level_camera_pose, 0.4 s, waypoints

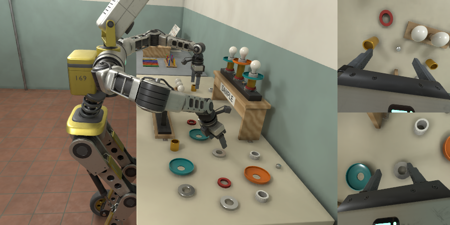R 247 564 933, 44 86 26, 51 1 -86, 71. L 190 495 1464, 0 100 0, -12 0 99, 110. Base. Camera 618, 3 43 90, 100 -7 0
R562641483544586526551501414071 L548624616500600500488500599110 B500500500

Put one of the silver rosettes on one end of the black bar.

R564645479548586519537500407071 L547624616
